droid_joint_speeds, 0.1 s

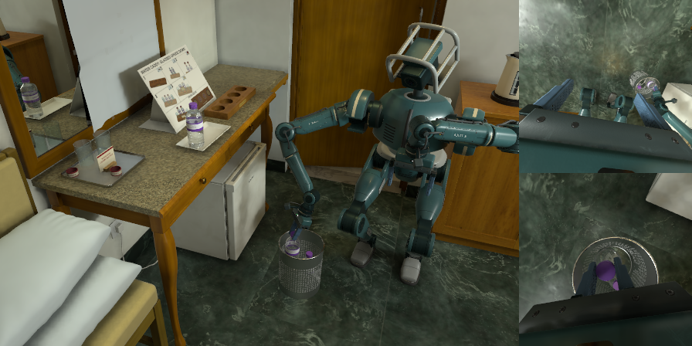R joints 59 58 -124 102 -157 53 -47, 324 -373 331, 25 -27 -93, -72 -69 1, 30. L joints 115 23 -95 84 112 -97 62, 474 81 821, 0 0 -100, 0 -100 0, 110. Torso joints 86. Base. Camera 1710 196 1580, -75 -40 -53, -47 88 0

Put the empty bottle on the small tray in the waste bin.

[-0.52, -0.54, 0.10, -0.96, -0.14, -0.43, 0.23, 0.87, 0.00, 0.00, 0.00, 0.00, 0.00, 0.00, 0.00, 0.00, 0.000, 0.000, 0.000, 0.00]
